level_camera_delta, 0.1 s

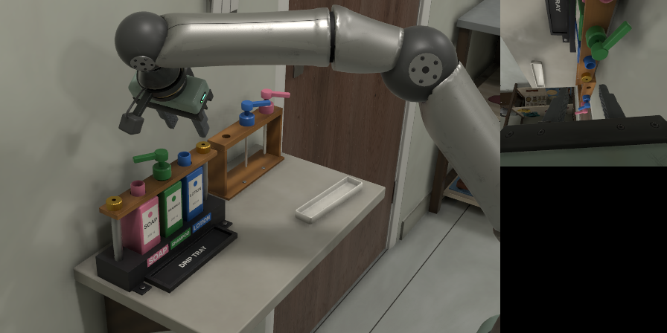R -90 518 1031, 19 82 54, -91 -6 40, 46. Camera 742, 1 50 87, 100 -2 0

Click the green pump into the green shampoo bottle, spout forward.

R488502499479515513500
